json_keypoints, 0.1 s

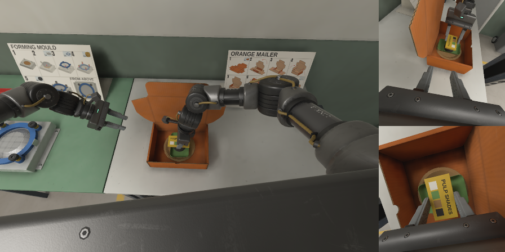R 449 -2 82, 3 23 -97, 99 -16 -1, 54. L 512 225 183, -8 -76 -64, -99 11 0, 40. Base. Head -7 60. Camera 117 -7 791, 49 -6 -87, -12 -99 0
{"right": {"points": [444.9, -29.8, 198.8, 412.2, 4.2, 82.4, 485.4, -7.6, 82.0]}, "left": {"points": [521.8, 316.7, 259.9, 482.4, 228.6, 182.6, 541.7, 222.3, 182.6]}, "base": [0.0, 0.0, 0.000], "head": [-0.120, 1.050]}

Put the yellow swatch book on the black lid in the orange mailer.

{"right": {"points": [444.2, -28.4, 177.1, 414.1, 2.7, 60.0, 482.5, -8.5, 59.9]}, "left": {"points": [521.5, 315.7, 260.2, 482.1, 227.6, 182.8, 541.4, 221.2, 182.9]}, "head": [-0.122, 1.048]}
